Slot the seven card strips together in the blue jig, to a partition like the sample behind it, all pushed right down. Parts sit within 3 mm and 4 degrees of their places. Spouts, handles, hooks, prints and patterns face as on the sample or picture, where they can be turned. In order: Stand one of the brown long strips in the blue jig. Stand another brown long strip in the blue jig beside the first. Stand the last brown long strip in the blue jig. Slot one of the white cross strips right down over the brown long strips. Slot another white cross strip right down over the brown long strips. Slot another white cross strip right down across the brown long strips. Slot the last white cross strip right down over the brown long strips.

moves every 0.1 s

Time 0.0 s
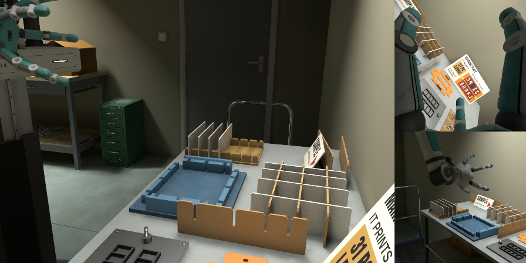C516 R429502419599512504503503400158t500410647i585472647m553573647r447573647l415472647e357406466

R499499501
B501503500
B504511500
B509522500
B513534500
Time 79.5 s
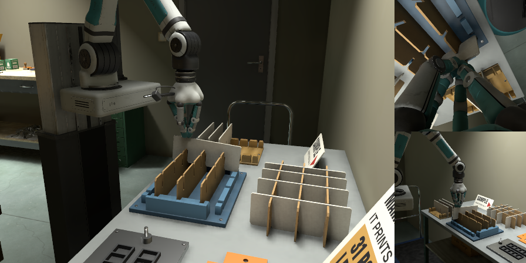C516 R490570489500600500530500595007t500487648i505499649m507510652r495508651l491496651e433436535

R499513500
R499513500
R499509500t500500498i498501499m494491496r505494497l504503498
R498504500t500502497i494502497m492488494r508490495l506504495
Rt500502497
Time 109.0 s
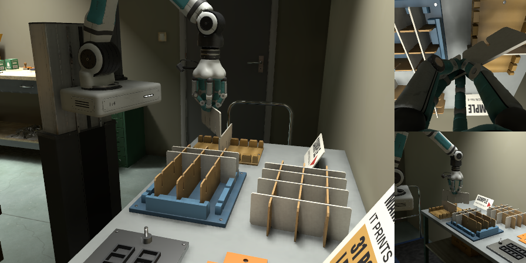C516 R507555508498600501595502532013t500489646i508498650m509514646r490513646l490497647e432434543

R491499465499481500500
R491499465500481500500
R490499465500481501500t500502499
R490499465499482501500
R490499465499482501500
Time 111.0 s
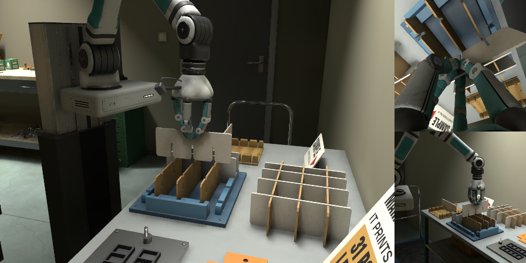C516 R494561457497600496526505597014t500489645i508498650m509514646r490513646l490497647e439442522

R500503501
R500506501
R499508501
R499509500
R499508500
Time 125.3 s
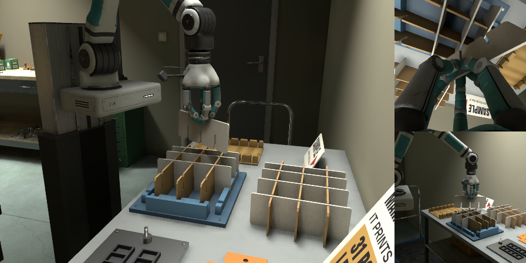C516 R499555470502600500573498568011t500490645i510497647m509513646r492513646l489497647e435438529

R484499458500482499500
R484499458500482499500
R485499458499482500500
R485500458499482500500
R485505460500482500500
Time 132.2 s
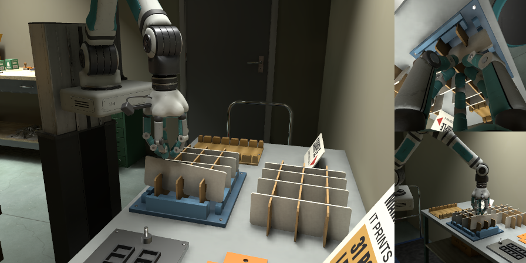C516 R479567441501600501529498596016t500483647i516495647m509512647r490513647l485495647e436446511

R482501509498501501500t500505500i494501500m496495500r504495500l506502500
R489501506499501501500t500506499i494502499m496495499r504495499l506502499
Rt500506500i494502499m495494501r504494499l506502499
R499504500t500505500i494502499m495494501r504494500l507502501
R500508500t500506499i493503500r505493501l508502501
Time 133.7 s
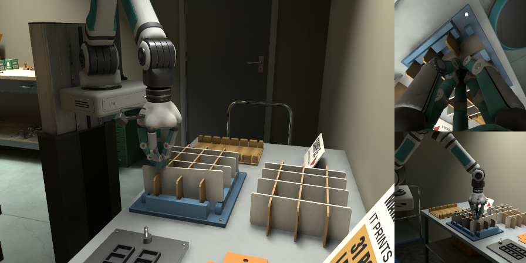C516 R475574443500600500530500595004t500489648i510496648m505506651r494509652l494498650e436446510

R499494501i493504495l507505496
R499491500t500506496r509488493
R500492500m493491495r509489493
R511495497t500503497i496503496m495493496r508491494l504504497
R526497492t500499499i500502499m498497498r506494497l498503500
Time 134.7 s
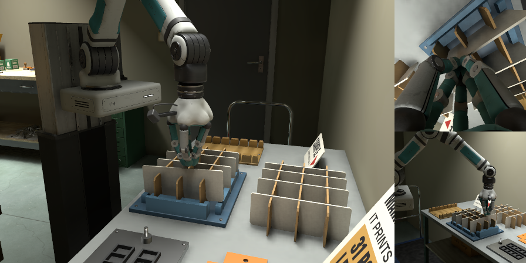C516 R495571436500600500530500595005t500487647i512495652m505505650r495511652l494498650e444452506

R530500491i496504498
R522499494
R509499497m497498499
R500501500
R498505500t500503499r506492496
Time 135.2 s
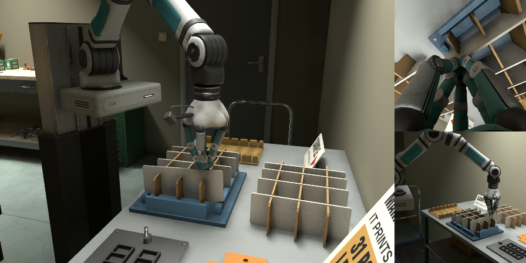C516 R503572434500600500530500595005t500487648i512495651m505505651r494511652l493499650e449457504

R498509501
R499510501
R499509501t500504498i497504497l499503499
R499509500m496497498l499503499
R499507500i497504498l499503499
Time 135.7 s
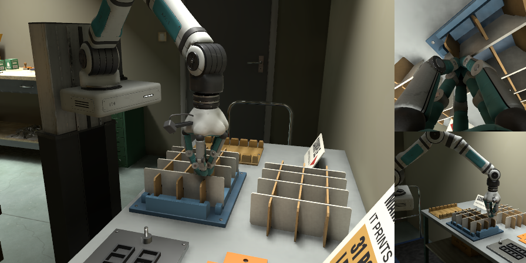C516 R503576434500600500530500595005t500488647i512495651m505505651r494511652l493499650e450458502

Rr505492496l499502499
Rt500503499l499502499
Ri497504498r505491496l499502499
Rt500500499m496497498
R500503501t500502497i494505494m492492495r509486493l504504496
R500506501
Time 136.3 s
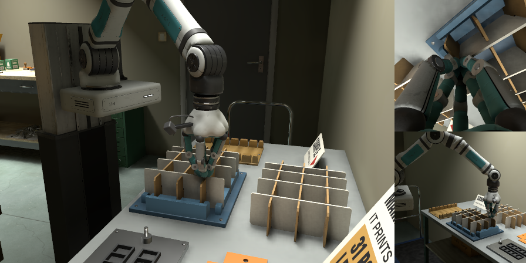C516 R503577434500600500530500595004t500488647i512496650m504505650r494510652l494499650e450459502

R500508501i494505495
R498510501t500502498r508488494
R498508501i494505496m493494496r507488494l503505497
R498508501i495505496m494494496
hold
Ri495505497
R498507501m495495496r506489494l502506497
R498503501
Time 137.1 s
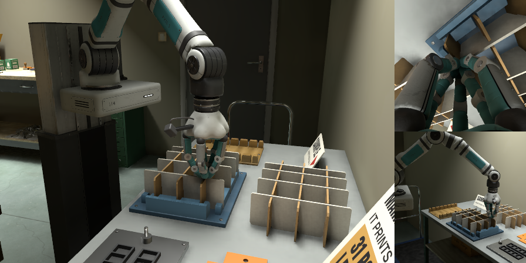C516 R503578434501600500530500595003t500487646i512495648m504503649r494508652l493497649e451460501

R498498501l502506498
R498493501t500497501i502504500m499500500r503495498l497504501
R498490501t500498500i506503498m500502500l496504501
R487491504t500495500i509502498m506510498r498504495l487501498
R472496509t500497500i505501498m507512501r497505498l489501498
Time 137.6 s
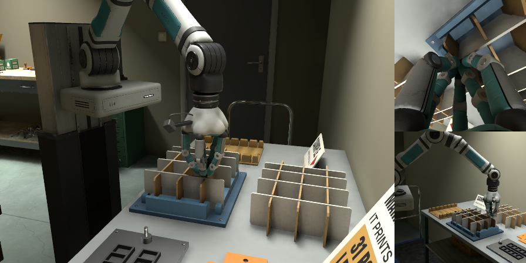C516 R501576435500600500530500595005t500484646i518496648m504502649r493509652l488497650e449457503

R464498511t500502500i500500499m499501500r505494497l501504500
R466499510t500502500i500499499m497498501l505502500
R470499509t500503500i499499499l505501498
R470499509t500503500i498500500l506501498
R469499510i499500500l507503500
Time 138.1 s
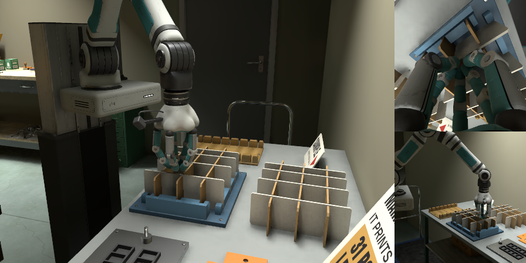C516 R484575440500600500530500595005t500486646i519495646m507505651r495506651l486497649e440450507

R468499510t500503500i498500500l505503500
R477499507t500504500i497500500l506503500
R489500504
R498503501t500504500i497501500l505503498
R500507500t500504500i496501500
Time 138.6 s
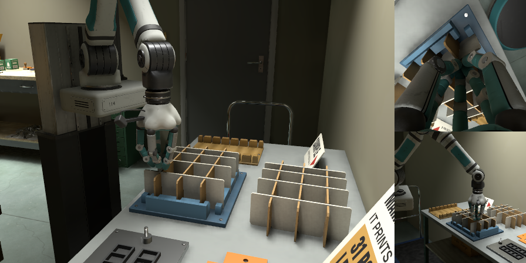C516 R475576443500600500530500595002t500491646i517495647m507505651r495507651l487497652e436447510

R500510500t500504500i495502499m496498498r502496498
R499511501t500504500i495502499
R498509502i494502499r502495498
Ri494502499m496497498l502502498
Ri494502498
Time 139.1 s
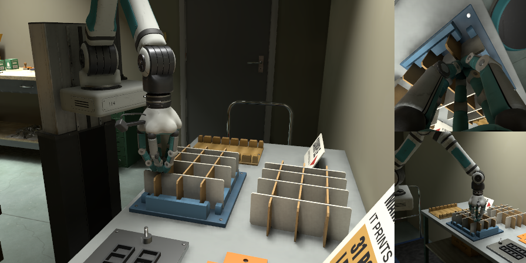C516 R476578442501600499530501595001t500494647i514495648m508506651r496508651l489499650e437447509

Ri493503498r503494497
Ri492503499l502502499
R498502503i492503500m497496498
R498495503i491504499
R496482506498500499500t500496500i497502500m500499499r501498499l498501500
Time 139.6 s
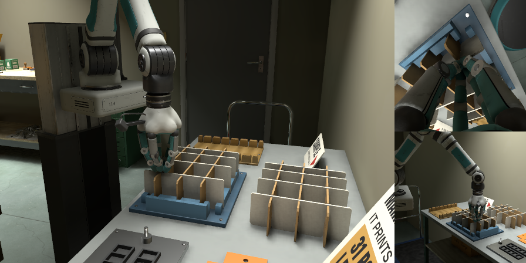C516 R475577443500600500530500595002t500494647i512495651m508507651r495508651l487498651e436447509

R493468511493500496500t500483501i510498500m508510500r493509500l485496501
R487463520490500494500t500471500i523494497m515521497r485520497l473492498
R482468528488500493500t500476500i525493495m515521496r487517495l474492496
R480473533487500492500t500482498i519494496m512517496r487517496l483493496
R480476534488500492500
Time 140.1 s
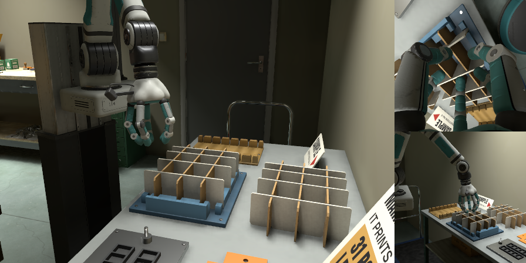C516 R469561454511598481531515594049t500466647i533490647m521526648r483524647l463491647e423434533

R483481528490500494500t500496499m502505499l498498499
R488487519493500496500l501499500
R493493510
R497498503499500500500r499501500
Ri499500500l501500500
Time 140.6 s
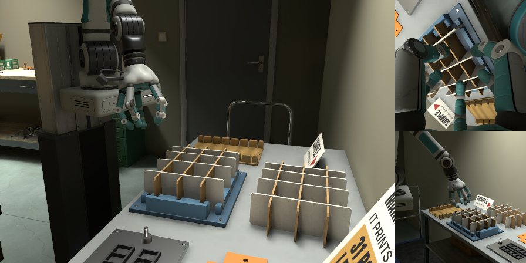C516 R464555463517594470532523592060t500462646i537488647m523531647r478530647l462489647e413432549

Rm499500500l501500500
Rl501500500
Rl501500500
Rl502500500
hold
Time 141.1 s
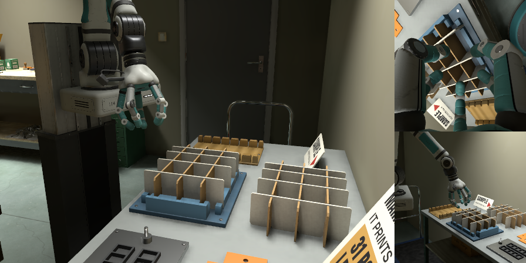C516 R464555462517594470532523592060t500462646i536488647m523531647r478531647l463489647e413432549

hold
hold
hold
hold
hold
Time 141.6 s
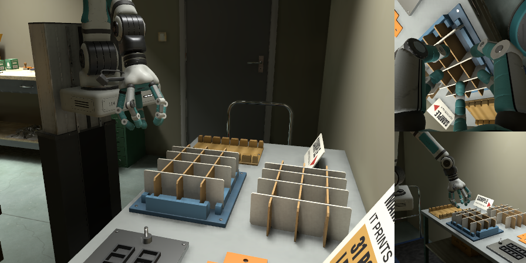C516 R464555462517594470532523592060t500462646i536488647m523531647r478531647l464489647e413432548

done
